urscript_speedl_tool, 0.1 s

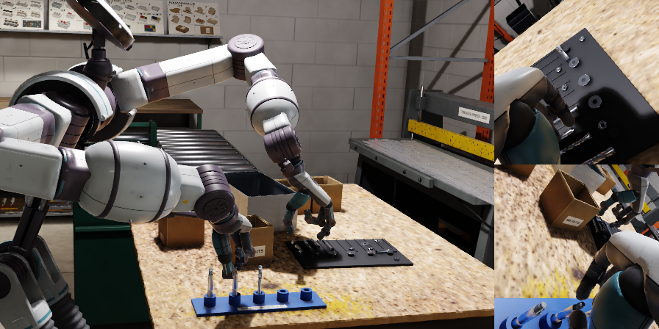R 1 536 1337, 18 98 2, 34 -8 93, 6, tips 24 39 133, 26 77 135, 8 54 93. L 182 555 1693, -18 98 -3, -97 -18 -18, 41, tips 21 -16 147, 22 -100 148, 8 -54 93. Base. Camera 615, 1 21 98, 100 -4 0

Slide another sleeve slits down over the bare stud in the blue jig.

speedl(in_tool([-0.005, 0.002, -0.026, 0.00, 0.00, 0.00]), a=5) # right
rq_move(243) # right
set_thumb([0.000, 0.000, 0.000]) # right
set_index([0.000, 0.000, 0.000]) # right
set_middle([0.000, 0.000, 0.000]) # right
speedl(in_tool([0.000, 0.000, 0.000, 0.00, 0.00, 0.00]), a=5) # left
rq_move(167) # left
set_thumb([0.000, 0.000, 0.000]) # left
set_index([0.000, 0.000, 0.000]) # left
set_middle([0.000, 0.000, 0.000]) # left
set_base([0.000, 0.000, 0.00])
